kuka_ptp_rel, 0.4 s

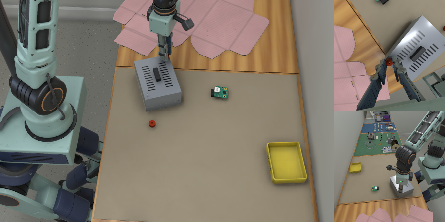R joints -53 12 -17 116 4 53 53, 348 251 94, 0 0 -100, -32 -95 0, 19. Torso joints 238. Base. Camera 417 -712 1176, -4 56 -82, 100 6 -1

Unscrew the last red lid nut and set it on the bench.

PTP_REL {A1 6.35, A2 -0.29, A3 7.05, A4 -0.01, A5 -1.76, A6 -0.06, A7 -47.08}
GRIP(0.3)
